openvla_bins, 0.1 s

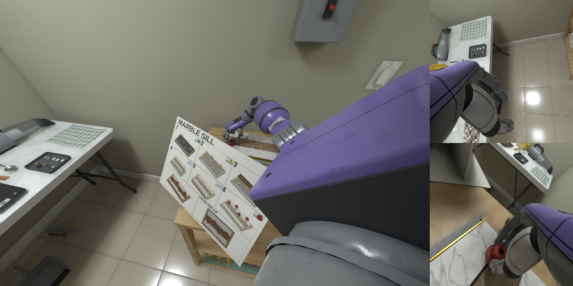R 95 -11 771, 1 75 66, -100 1 0, 22, tips 15 29 124, 24 65 125, 6 66 125, -10 40 65. L -563 19 47, 14 94 30, 30 25 -92, 30, tips 15 -24 125, 23 -69 125, 6 -69 125, -10 -40 66. Base. Head -49 41. Camera 549, 0 -75 -66

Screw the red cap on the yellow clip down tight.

128 128 128 128 147 145 7 128 130 128 128 127 128 128 128 128 128 128 128 128 128 128 128 128 128 79 128 128 128 128 128 128 128 128 128 128 128 128 128 128 128 128 128
